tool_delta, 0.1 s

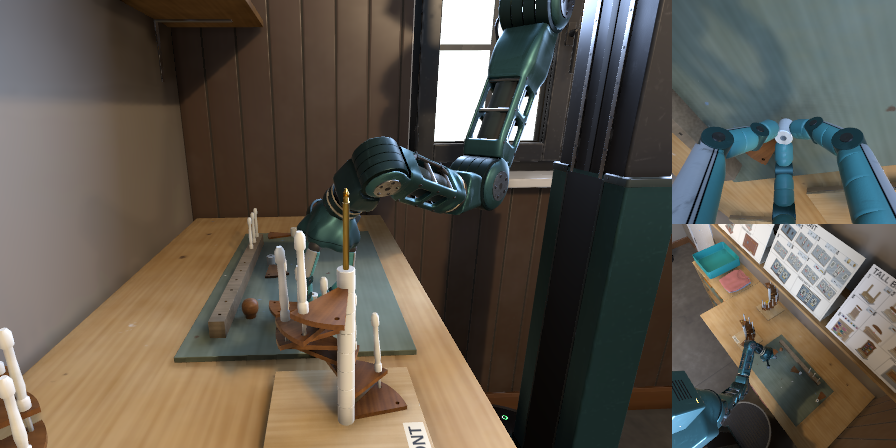R -40 290 577, -26 97 -3, 55 13 -83, 12, tips 0 -15 152, 13 8 152, -12 7 152. Base. Camera 337, 0 28 96, 100 1 0

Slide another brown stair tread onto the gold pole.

R491507482498500496488t500509496i488493493m513493493 B500500500
